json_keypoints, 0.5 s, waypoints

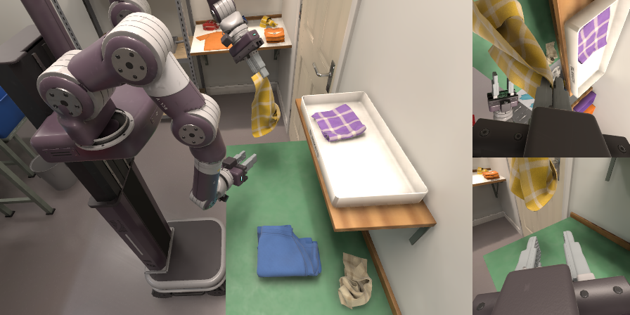R 376 -33 1009, 59 79 -19, 81 -56 18, 34. L 436 113 1228, 49 -49 -72, 66 -34 67, 5. Base. Camera 371 -630 1653, -4 68 -73, 100 -2 -7
{"right": {"points": [305.1, -127.7, 1031.1, 354.0, -18.1, 1003.9, 397.9, -48.8, 1013.7]}, "left": {"points": [377.9, 171.5, 1314.9, 444.8, 108.7, 1236.6, 428.1, 117.2, 1219.5]}, "base": [0.0, 0.0, 0.000]}

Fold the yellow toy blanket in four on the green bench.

{"right": {"points": [306.9, -95.3, 1031.2, 362.9, 11.0, 1004.9, 403.3, -19.1, 1025.5]}, "left": {"points": [368.5, 159.1, 1315.3, 443.3, 109.5, 1235.0, 429.1, 113.8, 1221.6]}, "base": [0.0, 0.1, 0.000]}
